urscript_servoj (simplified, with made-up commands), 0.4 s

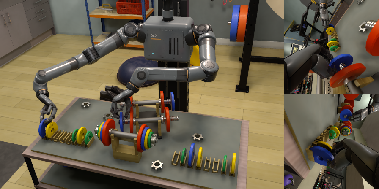R joints 39 56 -9 45 114 -65 -145, 716 -504 854, 87 0 -50, 1 100 1, 12, tips 17 34 124, 25 61 125, 6 64 125, -13 40 67. L joints 67 28 -62 91 48 -57 -3, 645 -98 901, 41 13 -90, -31 95 -1, 22, tips 17 -28 123, 25 -66 125, 6 -66 124, -13 -40 66. Torso joints 569. Base. Camera 1695 380 1727, -80 -28 -53, -29 95 -6
right: servoj([0.6821, 0.9716, -0.1551, 0.7836, 1.9876, -1.1381, -2.5258])
right: rq_move(223)
right: set_thumb([0.017, 0.034, 0.124])
right: set_index([0.025, 0.061, 0.125])
right: set_middle([0.006, 0.064, 0.125])
right: set_ring([-0.013, 0.040, 0.067])
left: servoj([1.1638, 0.4821, -1.0837, 1.5860, 0.8383, -1.0035, -0.0544])
left: rq_move(197)
left: set_thumb([0.017, -0.028, 0.123])
left: set_index([0.025, -0.066, 0.125])
left: set_middle([0.006, -0.066, 0.124])
left: set_ring([-0.013, -0.040, 0.066])
set_torso([0.569])
set_base([0.000, 0.000, 0.0000])

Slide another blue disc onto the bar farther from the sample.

right: servoj([0.6788, 0.9732, -0.1549, 0.7905, 1.9881, -1.1356, -2.5229])
right: rq_move(255)
right: set_thumb([0.022, 0.071, 0.104])
right: set_index([0.023, 0.038, 0.115])
right: set_middle([0.006, 0.044, 0.115])
right: set_ring([-0.013, 0.040, 0.062])
left: servoj([1.1601, 0.4863, -1.0831, 1.5912, 0.8372, -1.0030, -0.0539])
left: rq_move(191)
left: set_thumb([0.017, -0.025, 0.124])
left: set_index([0.025, -0.066, 0.124])
set_base([0.000, 0.000, -0.0005])
